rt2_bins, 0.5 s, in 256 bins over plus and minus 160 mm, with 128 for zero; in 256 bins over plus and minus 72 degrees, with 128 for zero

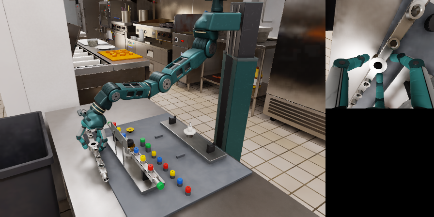R 623 393 32, 9 3 -100, -93 -36 -9, 58, tips 0 -37 153, 32 18 152, -32 19 153. Base. Camera 396 1237 571, -7 -91 -41, -100 7 0

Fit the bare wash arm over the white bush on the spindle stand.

0 128 128 128 128 128 128 200 128 135 128 118 122 128 138 122 128 128 128 128
